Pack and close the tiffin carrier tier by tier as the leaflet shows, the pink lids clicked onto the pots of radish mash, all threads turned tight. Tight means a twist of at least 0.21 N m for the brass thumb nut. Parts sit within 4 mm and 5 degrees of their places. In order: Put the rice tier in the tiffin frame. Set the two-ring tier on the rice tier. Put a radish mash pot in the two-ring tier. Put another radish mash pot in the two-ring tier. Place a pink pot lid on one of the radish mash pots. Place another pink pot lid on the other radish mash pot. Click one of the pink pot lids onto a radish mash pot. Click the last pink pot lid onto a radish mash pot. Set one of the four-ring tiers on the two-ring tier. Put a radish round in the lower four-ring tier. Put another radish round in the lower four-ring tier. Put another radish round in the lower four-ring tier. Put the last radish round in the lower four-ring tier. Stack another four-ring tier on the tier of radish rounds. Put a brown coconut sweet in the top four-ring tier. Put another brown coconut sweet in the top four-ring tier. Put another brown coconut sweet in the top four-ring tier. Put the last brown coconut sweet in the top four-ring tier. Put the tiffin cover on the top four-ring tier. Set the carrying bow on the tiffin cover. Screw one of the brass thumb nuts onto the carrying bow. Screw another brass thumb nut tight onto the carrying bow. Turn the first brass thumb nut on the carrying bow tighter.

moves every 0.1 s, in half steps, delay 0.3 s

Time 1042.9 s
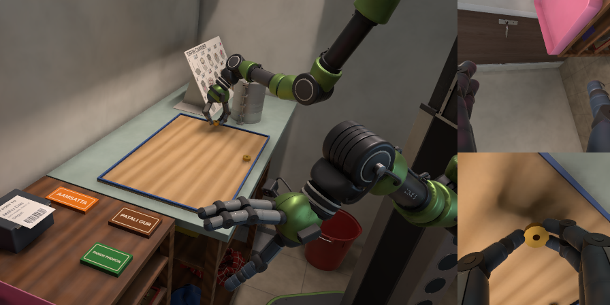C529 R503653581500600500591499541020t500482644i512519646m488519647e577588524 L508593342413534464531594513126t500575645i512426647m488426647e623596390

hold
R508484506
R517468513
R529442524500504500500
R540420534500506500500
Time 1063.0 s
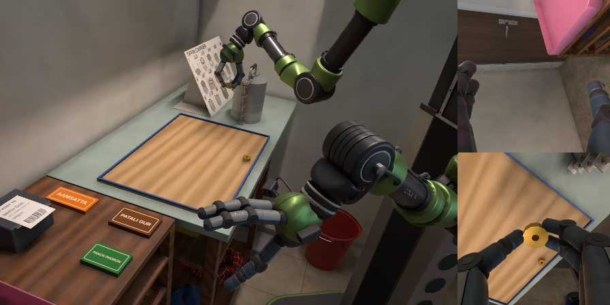C529 R511613583500600500593500536020t500481644i512518646m488519646e578588526 L508593342413534464531594513126t500575645i512426647m488426647e623596390

R528490530500504500500
R530492530
R530494530500502500500
R530496530500502500500
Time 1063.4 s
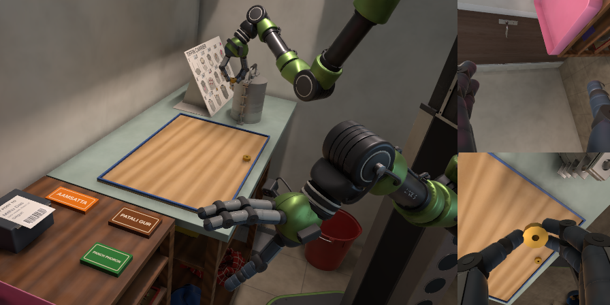C529 R515609588500600500594500533020t500481644i512518646m488519646e578587529 L508593342413534464531594513126t500575645i512426647m488426647e623596390

R530498532500504500500
R530498530
R530498532
R530496530502502500500
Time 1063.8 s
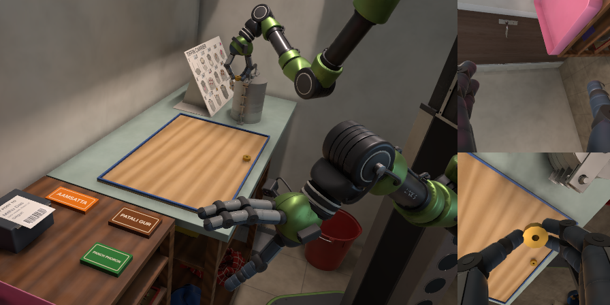C529 R520608593500600500595500532020t500481644i512518646m488519646e579586532 L508593342413534464531594513126t500575645i512426647m488426647e623596390

R530496532
R530496530500504500500
R530498530
R530498528
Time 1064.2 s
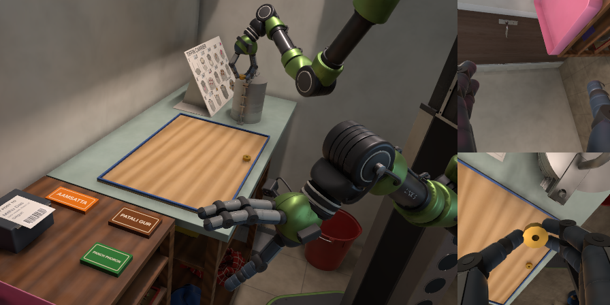C529 R525608599500600500595500530020t500481644i512518646m488519646e580586534 L508593342413534464531594513126t500575645i512426647m488426647e623596390

R528498526500502500500
hold
R510496507
hold
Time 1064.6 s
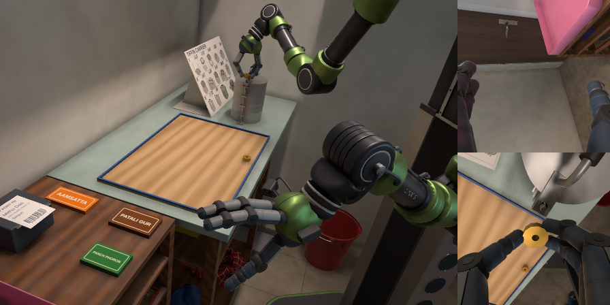C529 R529608604500600500596500529020t500481644i512518646m488519646e581585537 L508593342413534464531594513126t500575645i512426647m488426647e623596390

hold
hold
R502498502
R500498506
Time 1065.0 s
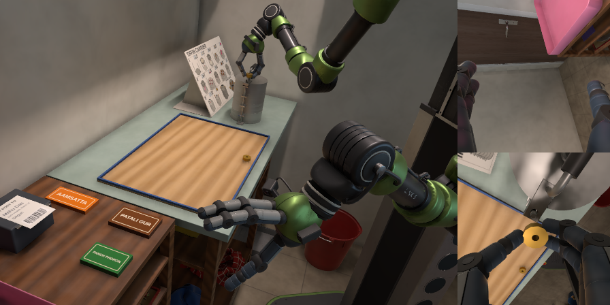C529 R531608606500600500596500528020t500481644i512518646m488519646e582584539 L508593342413534464531594513126t500575645i512426647m488426647e623596390

R498498508
R497498510
R497498510502500500500
R497498510
R499500510
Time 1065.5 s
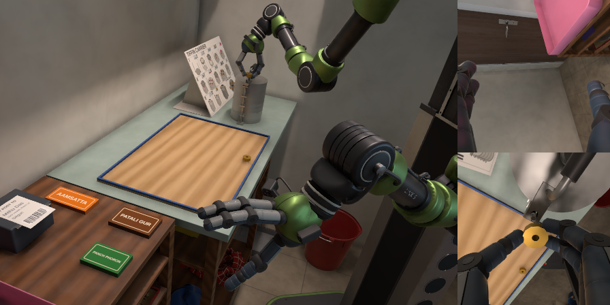C529 R531608607500600500596500528020t500481644i512518646m488519646e582584539 L508593342413534464531594513126t500575645i512426647m488426647e623596390

R500504508
R500508504t500510497
R502510502
R502510500
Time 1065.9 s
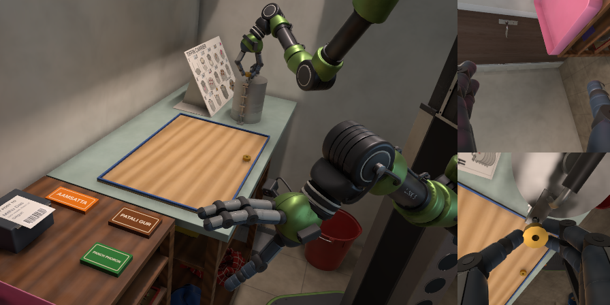C529 R530608609500600500596500528020t500481644i512518646m488519646e581583541 L508593342413534464531594513126t500575645i512426647m488426647e623596390

R502510500
R502510498
R502510498
R504510498
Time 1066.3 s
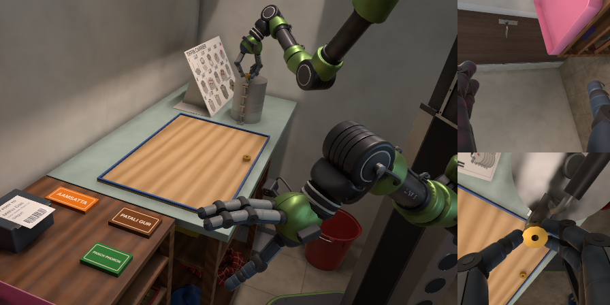C529 R530610610500600501596500528020t500480645i512518646m488518646e581583541 L508593342413534464531594513126t500575645i512426647m488426647e623596390

R504510498
R502512498
R502512500
R502510500
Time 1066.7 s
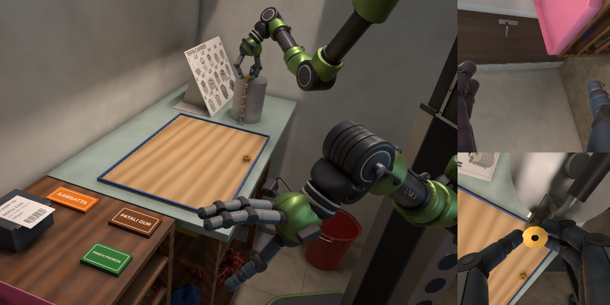C529 R530612610500600500596500528020t500480645i512518646m488518646e581583540 L508593342413534464531594513126t500575645i512426647m488426647e623596390

R502498498
hold
hold
hold
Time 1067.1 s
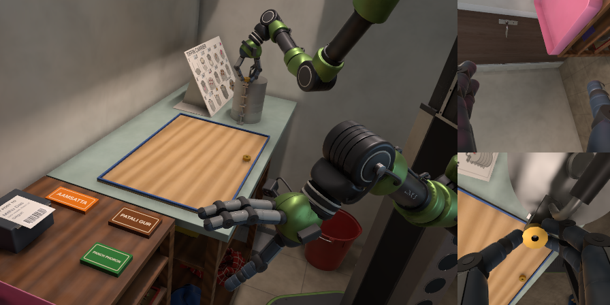C529 R530614610500600501596500528020t500480645i512518646m488518646e581583540 L508593342413534464531594513126t500575645i512426647m488426647e623596390

hold
hold
R502498500500502500500
R502498500500504500500
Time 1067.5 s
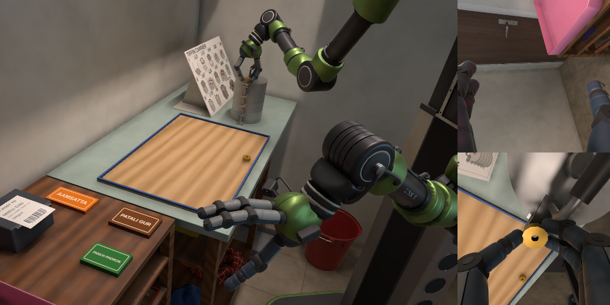C529 R530614610500600501596500528020t500480645i512518646m488518646e581583540 L508593342413534464531594513126t500575645i512426647m488426647e623596390

R504498500500514500500
R504498500500546500500
R504498500500580500500
R504498500500606502500t500510497i500491497m500491497
R504498500500616502500m500492497
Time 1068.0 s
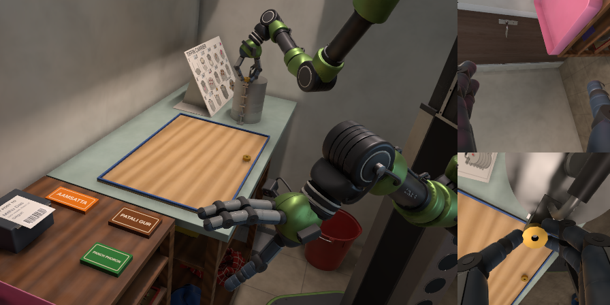C529 R530614610501600500597499523020t500480645i512517646m488518646e581584539 L508593342413534464531594513126t500575645i512426647m488426647e623596390

R504498500502618502500i500492497
R504498500502612500500t500507498i500494498m500494498
R502498500502576500500t500503499i500498499m500498499
R502498500502530500500t500499500i500501500m500501500
